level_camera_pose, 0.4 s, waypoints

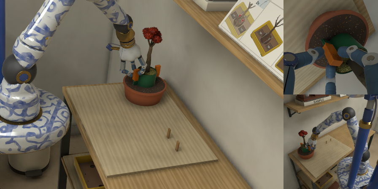R 102 919 1720, 29 92 26, 73 -39 56, 28, tips 0 -21 147, 19 11 147, -20 11 147. Base. Camera 1071, 7 51 86, 99 -14 0
R525730680529592526573461556028t500500500i500500500m500500500 B500500500

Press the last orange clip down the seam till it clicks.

R527724678529592526573461556028t500499500i501501500m500499500
